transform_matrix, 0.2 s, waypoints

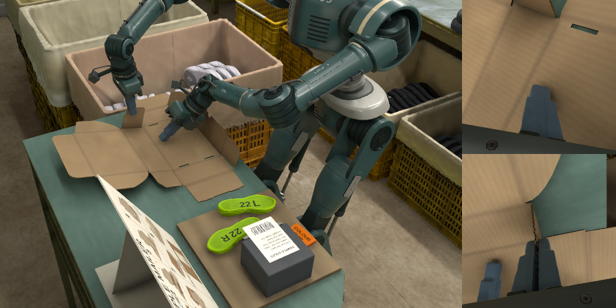R 549 -221 74, -8 -1 -100, 0 -100 1, 3. L 492 -128 17, 63 -23 -74, -77 -23 -59, 0. Base. Camera 972 1055 966, -40 -67 -62, -87 50 2
right matrix: 0.997 -0.005 -0.077 0.549 -0.005 -1.000 -0.008 -0.221 -0.077 0.008 -0.997 0.074; gripper: 0.003
left matrix: 0.036 -0.774 0.633 0.492 -0.946 -0.230 -0.228 -0.128 0.322 -0.590 -0.740 0.017; gripper: 0.000
base: 0.000 0.000 0.000

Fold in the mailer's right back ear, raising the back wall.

right matrix: 1.000 0.003 -0.025 0.523 0.003 -1.000 -0.013 -0.220 -0.025 0.013 -1.000 0.075; gripper: 0.006
left matrix: 0.049 -0.791 0.610 0.491 -0.948 -0.229 -0.221 -0.127 0.315 -0.567 -0.761 -0.001
